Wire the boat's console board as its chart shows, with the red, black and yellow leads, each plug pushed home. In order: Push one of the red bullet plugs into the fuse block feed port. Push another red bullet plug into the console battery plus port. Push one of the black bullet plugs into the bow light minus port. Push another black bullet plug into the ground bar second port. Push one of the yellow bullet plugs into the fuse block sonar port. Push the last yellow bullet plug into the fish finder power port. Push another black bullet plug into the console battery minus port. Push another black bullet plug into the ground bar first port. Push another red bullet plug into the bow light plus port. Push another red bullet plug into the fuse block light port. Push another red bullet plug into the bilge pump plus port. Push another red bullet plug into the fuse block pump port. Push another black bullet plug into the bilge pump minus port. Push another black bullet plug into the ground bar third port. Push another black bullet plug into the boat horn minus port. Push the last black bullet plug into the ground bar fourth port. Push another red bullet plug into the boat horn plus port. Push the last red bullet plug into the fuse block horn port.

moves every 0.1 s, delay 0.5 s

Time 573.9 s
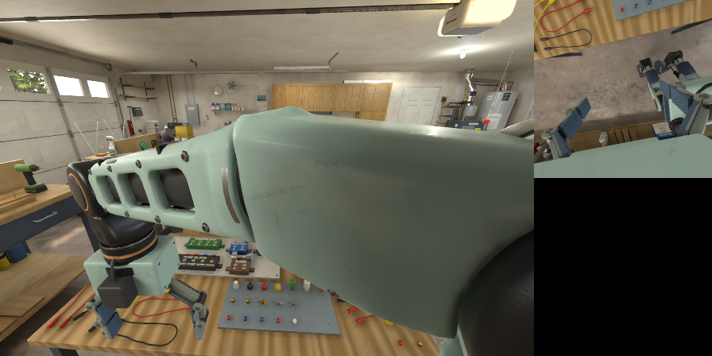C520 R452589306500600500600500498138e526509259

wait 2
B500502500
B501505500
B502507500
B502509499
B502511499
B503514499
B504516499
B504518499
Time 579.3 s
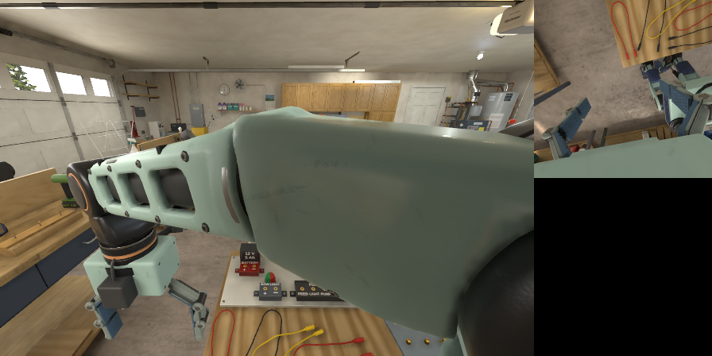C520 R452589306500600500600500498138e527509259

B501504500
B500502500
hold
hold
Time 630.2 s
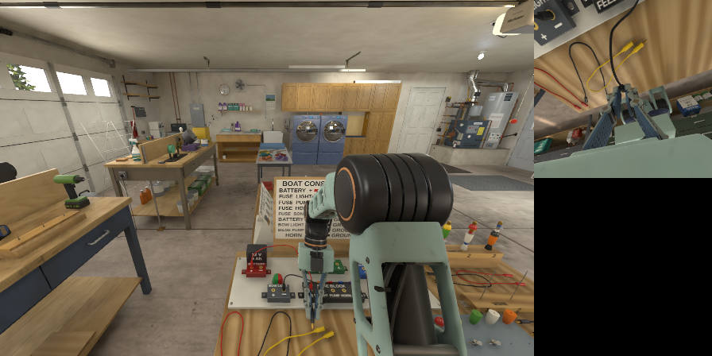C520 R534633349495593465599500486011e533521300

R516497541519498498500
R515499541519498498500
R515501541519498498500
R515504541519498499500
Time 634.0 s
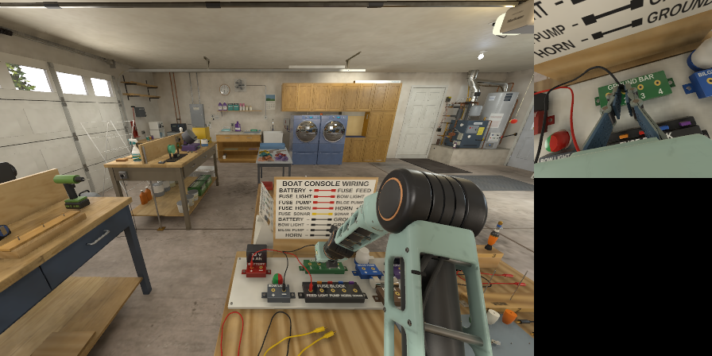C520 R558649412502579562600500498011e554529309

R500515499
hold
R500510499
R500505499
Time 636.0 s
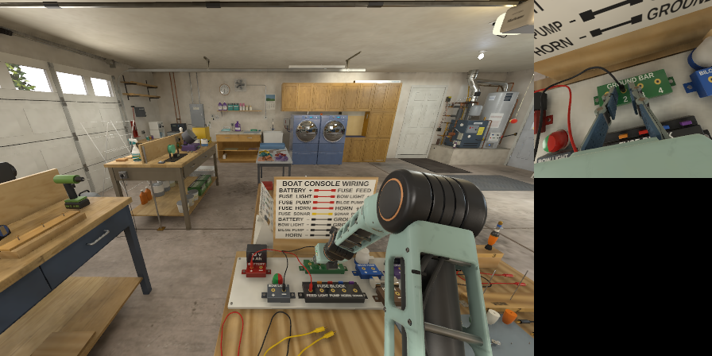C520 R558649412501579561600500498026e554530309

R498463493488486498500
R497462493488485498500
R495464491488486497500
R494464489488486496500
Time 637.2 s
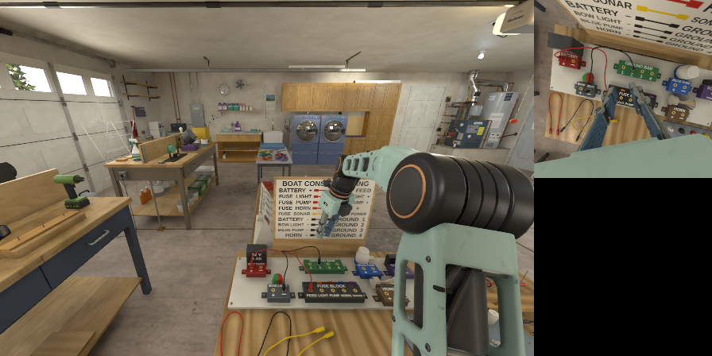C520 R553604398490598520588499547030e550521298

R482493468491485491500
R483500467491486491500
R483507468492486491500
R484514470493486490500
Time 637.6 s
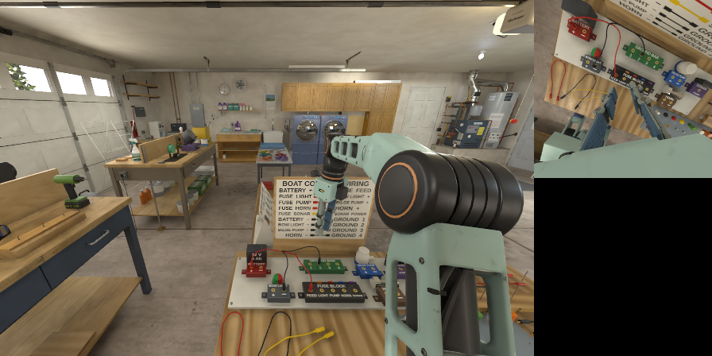C520 R548591388498600503576499565030e546521298

R485519471493486489500
R486524475494486489500
R488528478494486490500
R490531481495487489500
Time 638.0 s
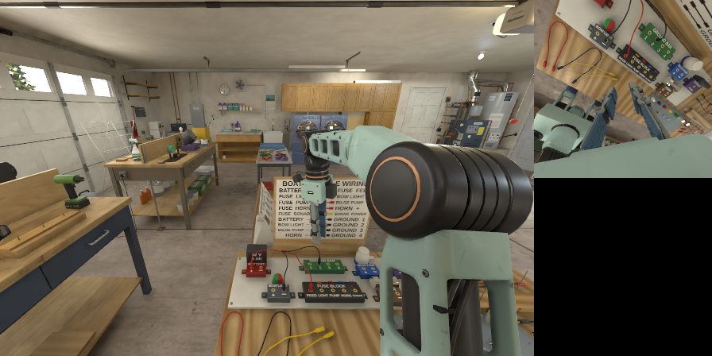C520 R541589374512599491560499580030e541517293

R491533484496486489500
R491535486496485489500
R493536488497486488500
R495537490498486488500
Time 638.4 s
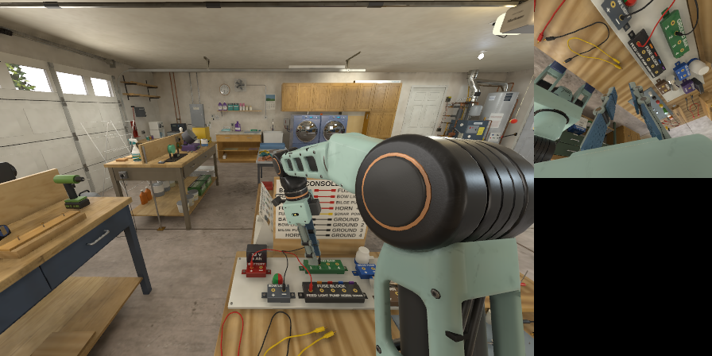C520 R534599362531594487541499591030e535515288

R496537492499486489500
R497537493499486489500
R498538495500486488500
R498538497501486488500
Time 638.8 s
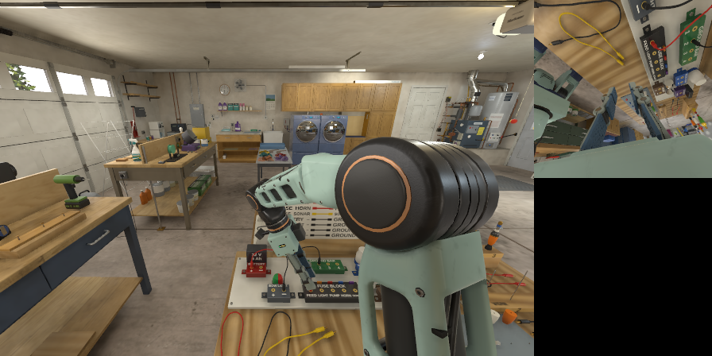C520 R530613355549586490520500598030e531516290

R499536498501487490500
R499536498501488491500
R499532499501491493500
R499526499501495496500
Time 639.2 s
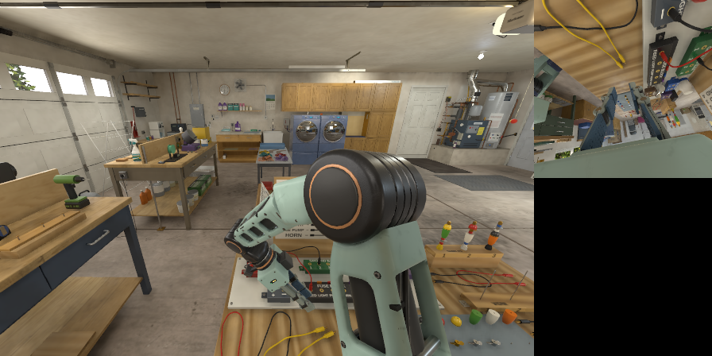C520 R528630352566575501499500600030e525520297

R500519499501497498500
R500512500
R500506500
R500502500
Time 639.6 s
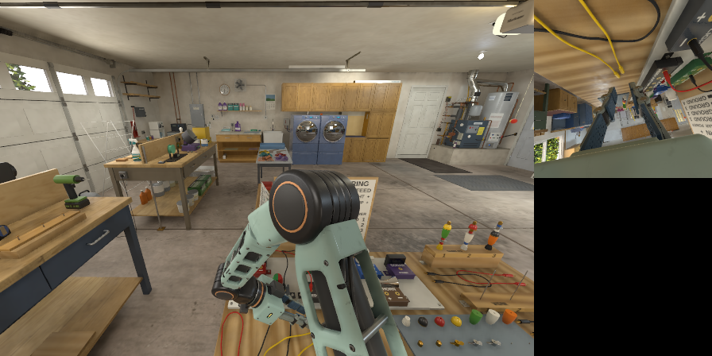C520 R528646351575564515480500598030e516528308

hold
hold
R501500500500500500489
R502501500
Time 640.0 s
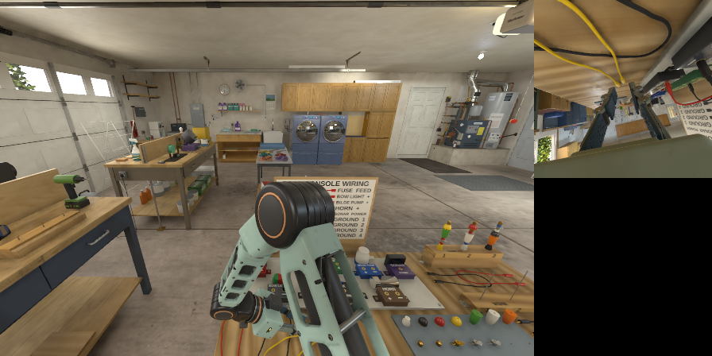C520 R528654351577561519476500597030e510534313

R504502501
R505503502
R505503501
R505503501
R505503501
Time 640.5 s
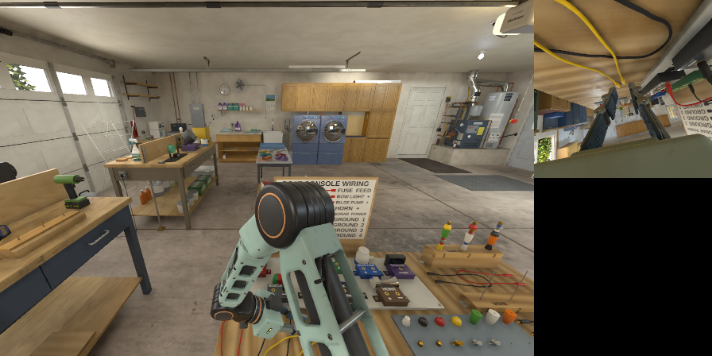C520 R528654351577561519476500597023e510535314

R504503501
R504502501
R505502501
R505503502
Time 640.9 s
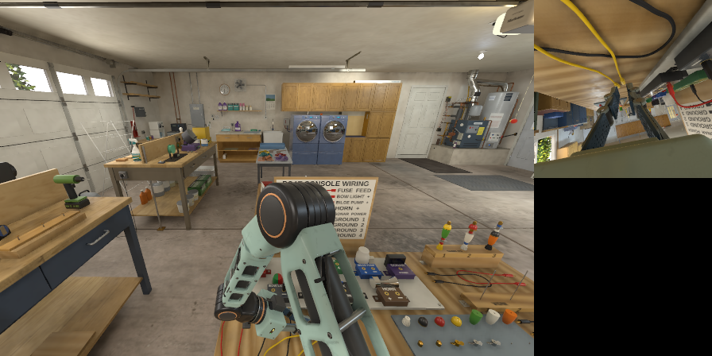C520 R530655351577561519476500597019e511535314

R505503502
R505502501
R505502501
R504503501
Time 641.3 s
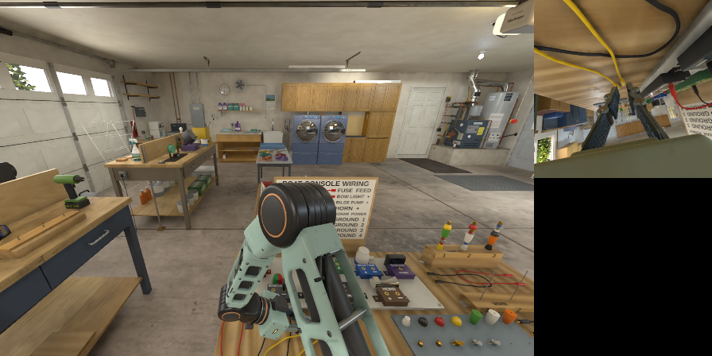C520 R532657352577561519476500597019e511536315

R504504501
R504503501
R504503501
R504503501
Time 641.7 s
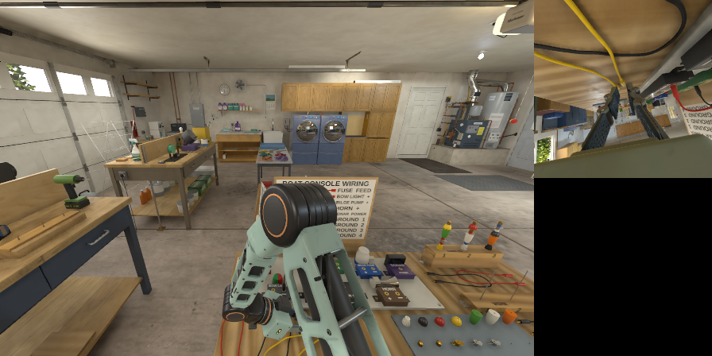C520 R534658352577561519477500597019e512536316

R504504501
R504504501
R504504501
R503505501
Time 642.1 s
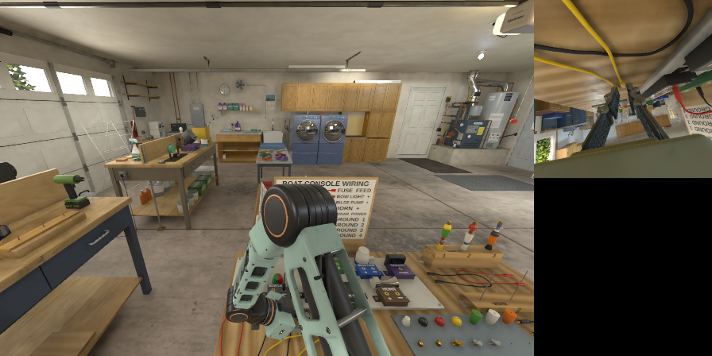C520 R536659353577561519476500597019e512537316

R502505501
R502504501
R501503500
R500502500
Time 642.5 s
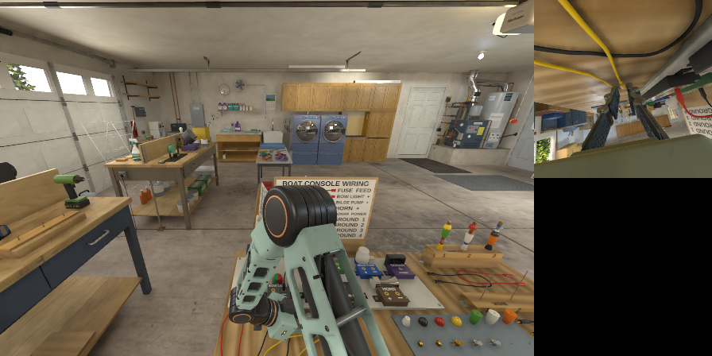C520 R538661353577561519476500597019e513538317

hold
hold
hold
R500501500499500501481
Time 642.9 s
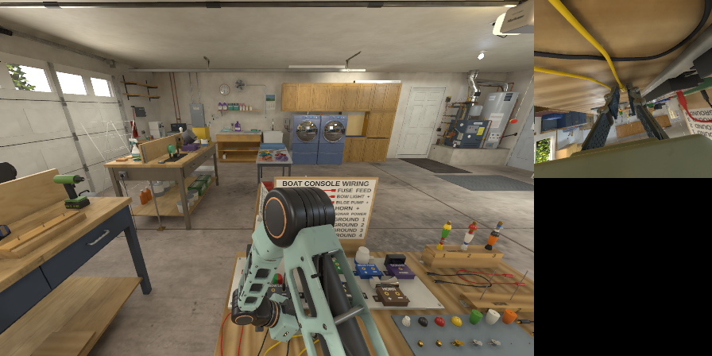C520 R539663354577561519477500597019e513539319

hold
R500501500500500500500
hold
hold
hold
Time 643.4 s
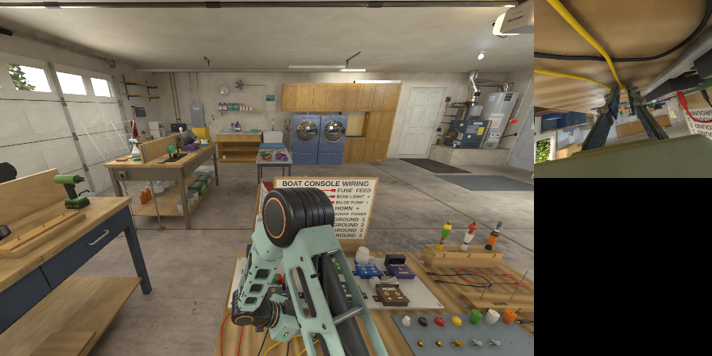C520 R539663354577561519477500597019e513539319

hold
hold
R500498500
R500494500
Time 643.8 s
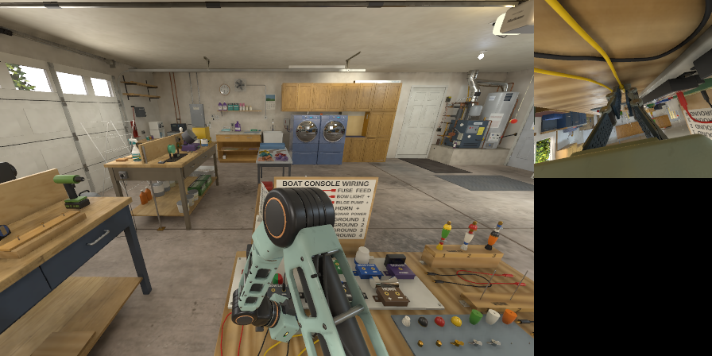C520 R539663354577561519477500597011e513539319

R500485500
R500477500
R500467499
R501459499
R503454497
R506453494499501501500
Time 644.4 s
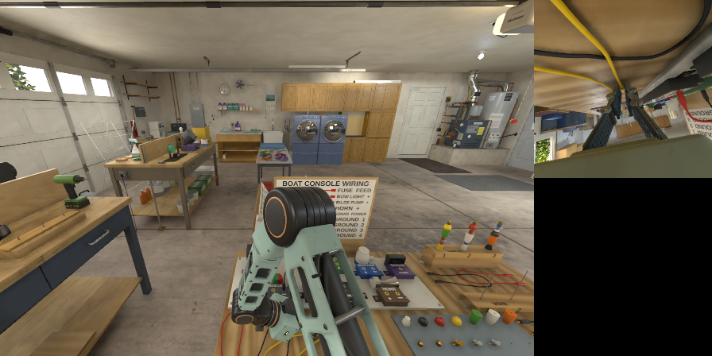C520 R539662354577561519476500597010e513538318

R510456491499504503500
R514459489499506505500
R518463488498508508500
R520467487498511511500
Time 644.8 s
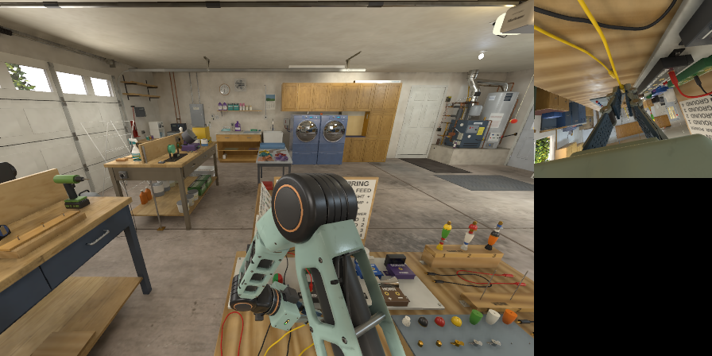C520 R539648353576562519476500597010e517529309

R520473488499512512500
R520476490499512513500
R520477490499512513500
R522477491500513513500
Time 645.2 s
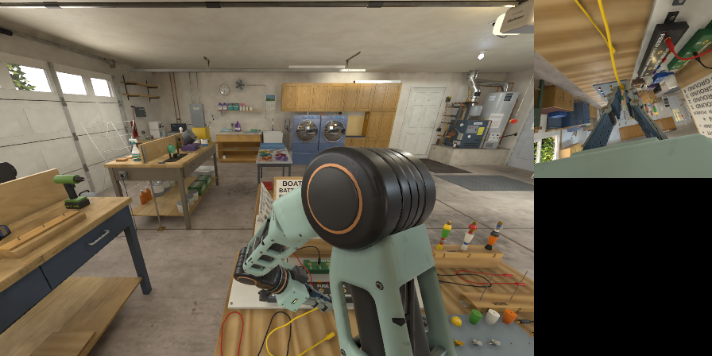C520 R543628350574566515480500598010e525517291

R522478492501513513500
R522478493501512513500
R523477494502512513500
R523477495503513512500
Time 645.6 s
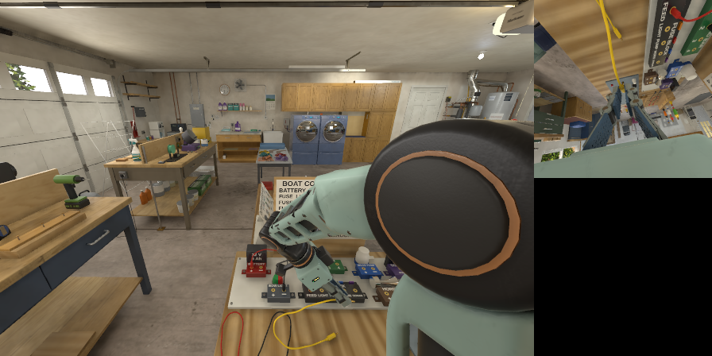C520 R552615344562579502497500600010e531510274

R523477496503513512500
R523477498504512513500
R522477500505512512500
R521477502505513512500
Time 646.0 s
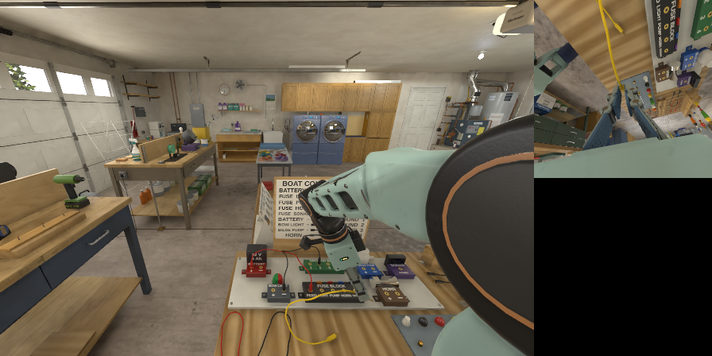C520 R562605340543590493516500599010e534509264

R519477504505513512500
R518477505506512512500
R516477505507512511500
R515477505508512510500
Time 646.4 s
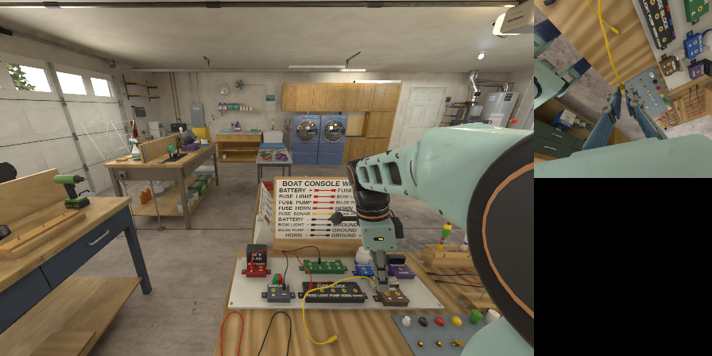C520 R572595339523597492534500594010e535509261

R513477505508512510500
R511476504508512510500
R509473504509512510500
R507468503509512509500
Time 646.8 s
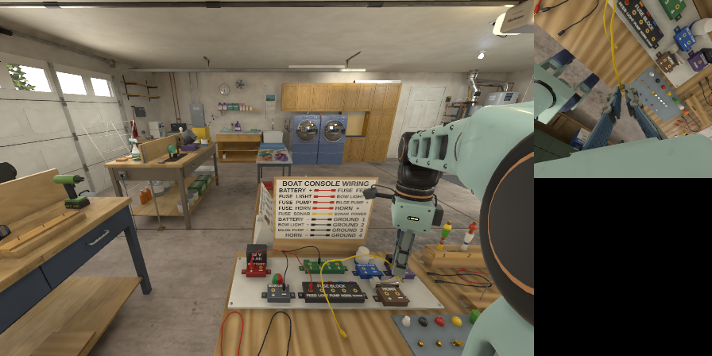C520 R580584340503600498552500586010e538509263

R505462502508510508500
R503457502506507506500
R502453502504504503500
R500452501502502501500
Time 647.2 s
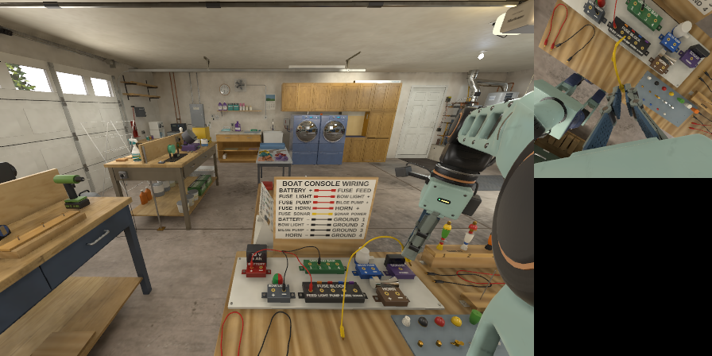C520 R586574342488599511567500575010e541509265

R499457501
R500463501500500501500
R500473501
R500485500
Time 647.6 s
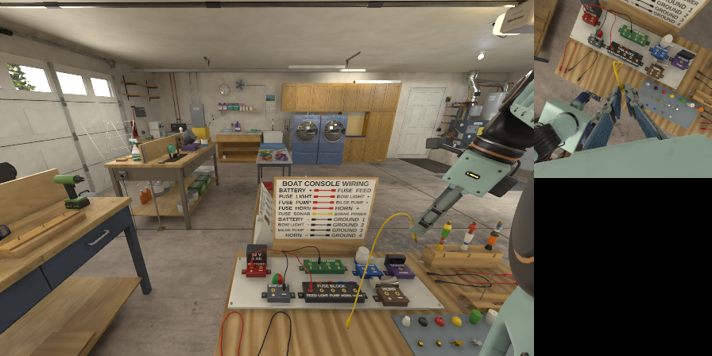C520 R589557343480595525577500564010e542509264

R500493500
hold
hold
hold
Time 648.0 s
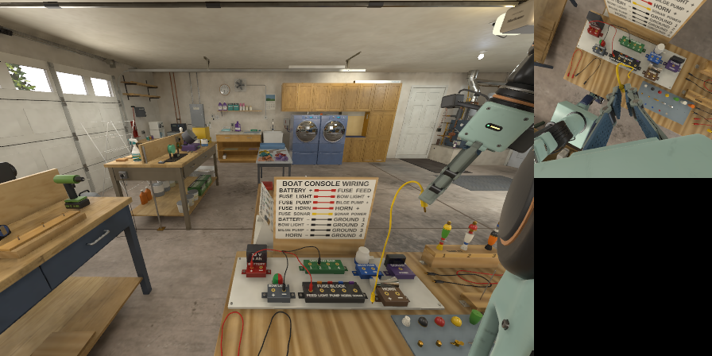C520 R589538343479594527578499562010e546510269

hold
hold
hold
hold
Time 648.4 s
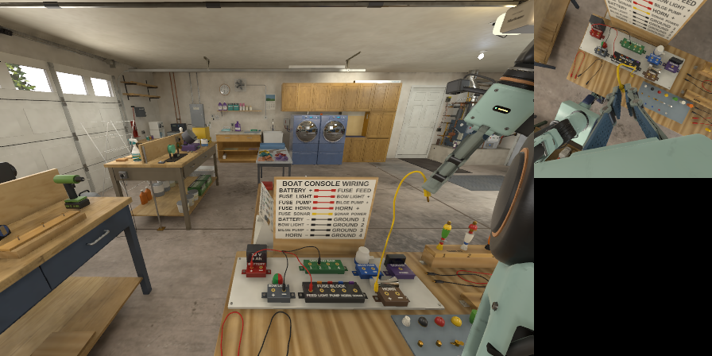C520 R589534343478594527578500562010e548511271

hold
hold
hold
hold
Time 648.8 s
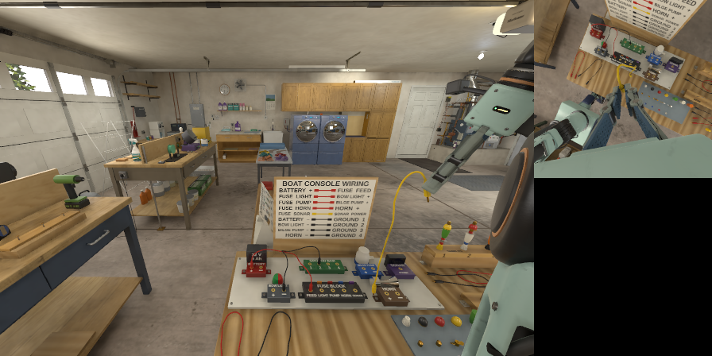C520 R589534343478594527578500562010e548511271

hold
hold
hold
hold
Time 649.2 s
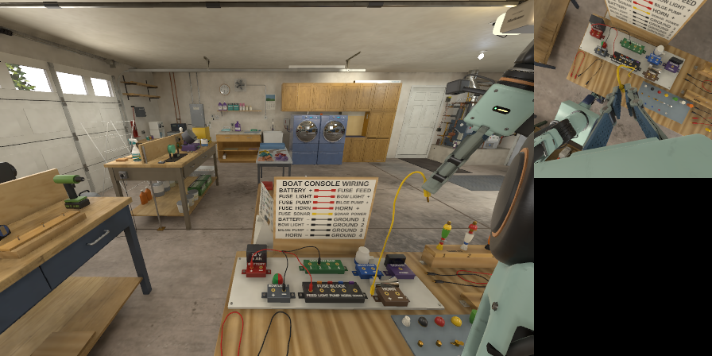C520 R589534343479594527578500562010e548511271

hold
hold
hold
hold
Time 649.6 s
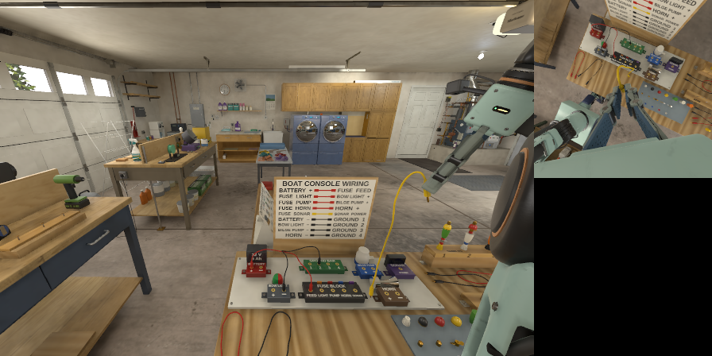C520 R589534343479594527578500562010e548511271

hold
hold
hold
hold
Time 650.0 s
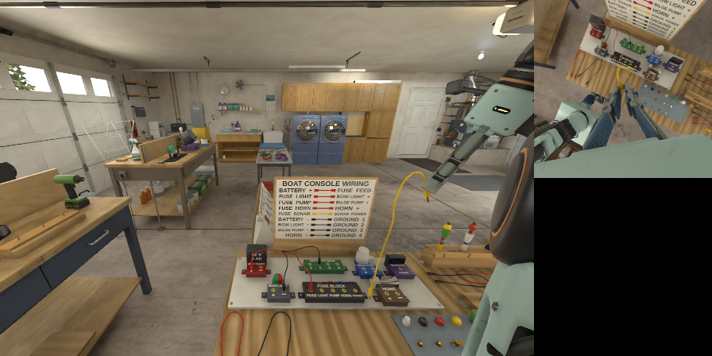C520 R589534343479594527578500562010e548511271

hold
hold
hold
hold
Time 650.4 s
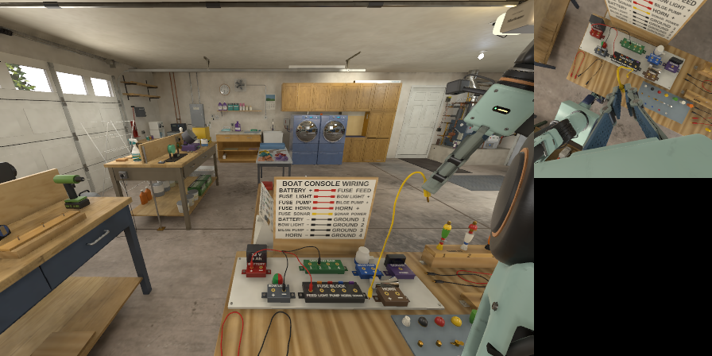C520 R589534343479594527578500562010e548511271

hold
hold
R500500498
R501501497500499500500
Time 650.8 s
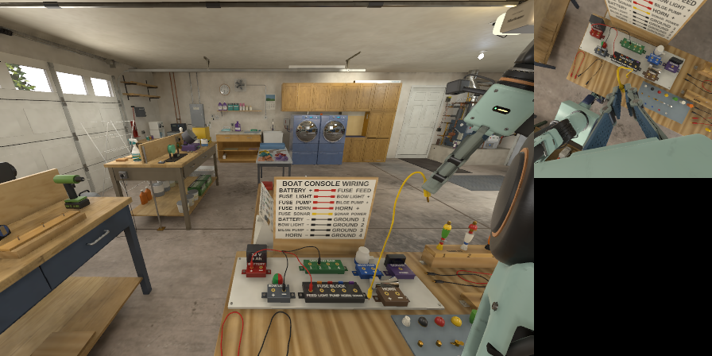C520 R589534343479594527578500562010e548511271

R501503495500498500500
R501505494500497500500
R501507491500496500500
R501509489500495500500
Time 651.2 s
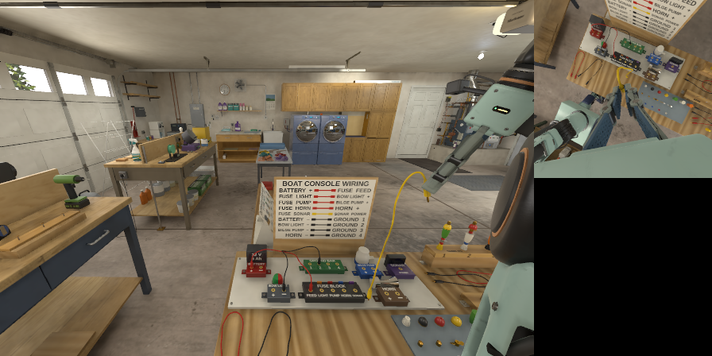C520 R589534343479594527578500562010e548511271

R501510486500494500500
R501511484500494500500
R502512484500494500500
R502512484499493500500
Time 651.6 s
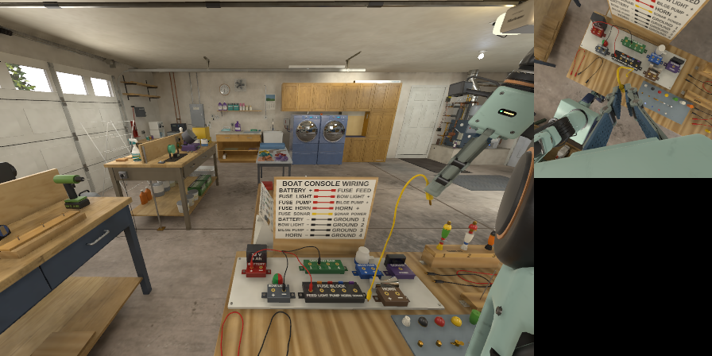C520 R589535341478594526576500565010e547511270

R502512484499493500500
R502512485500494500500
R502512484500494499500
R501512485500493499500
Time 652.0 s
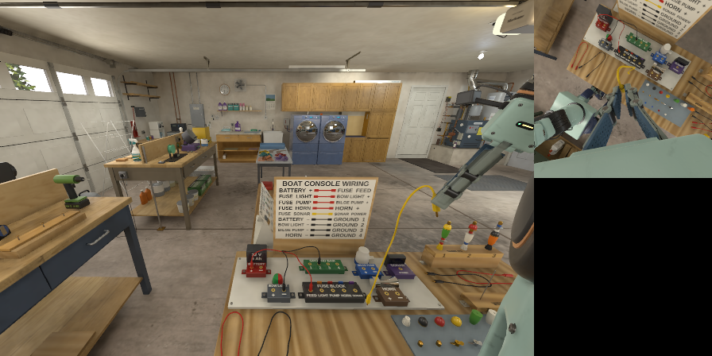C520 R589540335476594525571500571010e545510266

R501512486500494500500
R502510488499495500500
R502509489499495500500
R501507492500496500500
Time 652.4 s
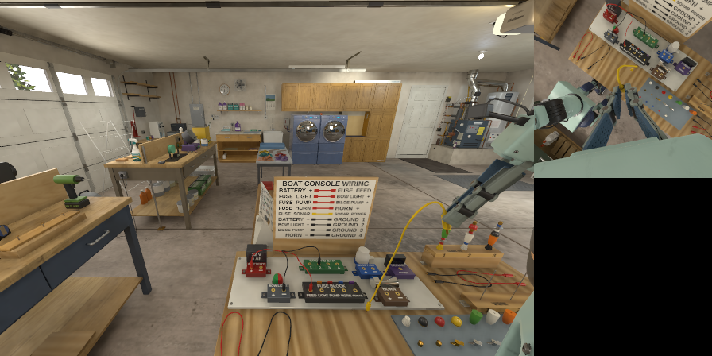C520 R590545328473594522563500578010e543509263

R500505494500498500500
R500502496500499500500
R500501498500499500500
hold
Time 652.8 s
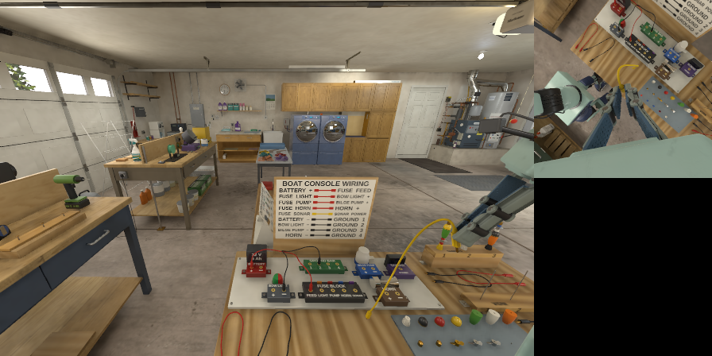C520 R591550322472594519556500583010e542509260

hold
hold
hold
hold
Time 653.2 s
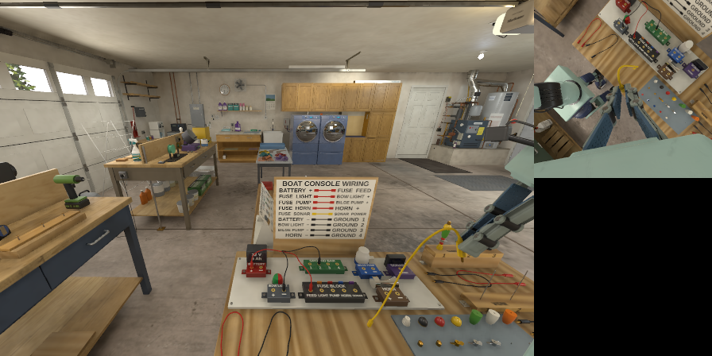C520 R591552319471594518552500585010e541509259

hold
hold
hold
hold
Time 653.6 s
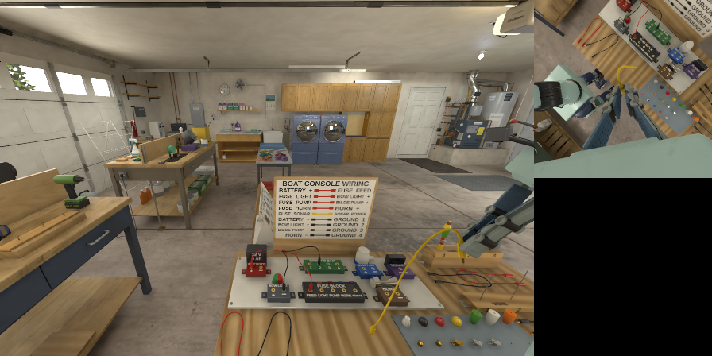C520 R591553319471594518552500585010e541509259

hold
hold
hold
hold
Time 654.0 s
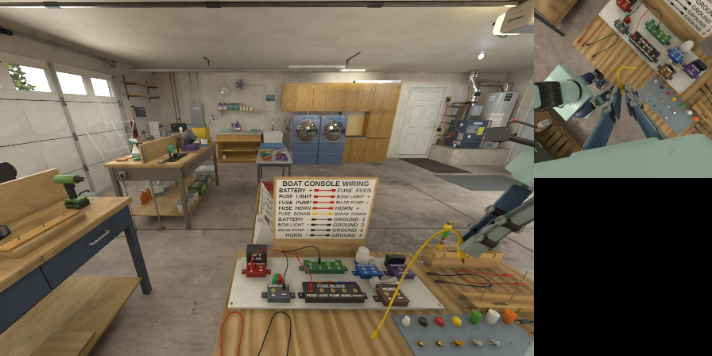C520 R591553319471594518552500585010e541509259

hold
hold
hold
hold
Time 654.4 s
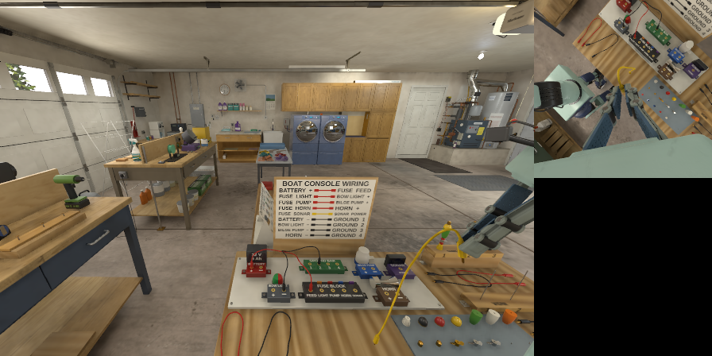C520 R591553319471594518552500585010e541509259

hold
hold
hold
hold
